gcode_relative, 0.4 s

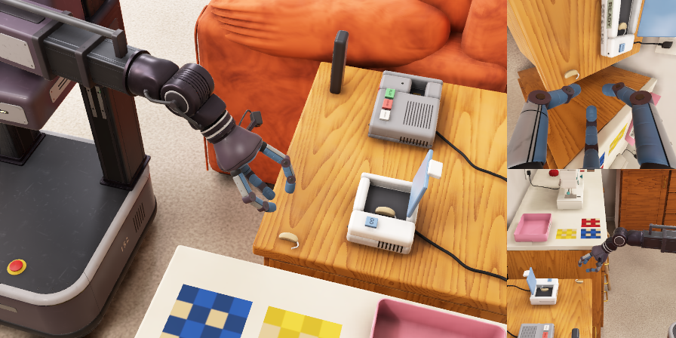R 190 724 115, 13 67 -73, 54 58 62, 38, tips 0 -27 147, 23 14 147, -23 13 147. Camera 923 915 989, -65 -21 -73, -29 96 -1

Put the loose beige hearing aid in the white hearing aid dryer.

G91 G1 X2.3 Y14.9 Z-33.7 A-14.8 B3.3 C-0.9 S37.8
